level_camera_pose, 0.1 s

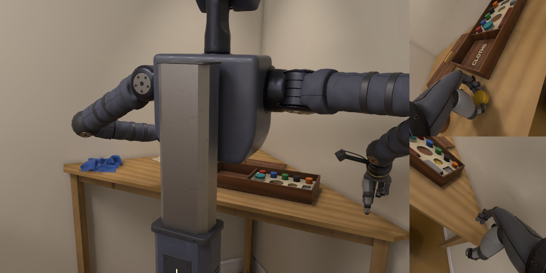R 506 458 1021, 0 100 0, 44 0 90, 71, tips 15 4 124, 24 90 125, 6 90 125, -10 41 66, -21 39 60. L -57 527 1425, 0 100 0, -87 0 -49, 29, tips 15 -23 124, 24 -67 126, 6 -67 125, -10 -41 57, -22 -41 52. Base. Camera 550, 0 24 97, 100 -1 0
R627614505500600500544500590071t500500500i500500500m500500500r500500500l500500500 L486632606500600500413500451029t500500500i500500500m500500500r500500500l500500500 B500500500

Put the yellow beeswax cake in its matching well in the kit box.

R627614505500600500544500590070 L486628606500600500413500451014t502487497i499508498m500505498r500500499l500500499
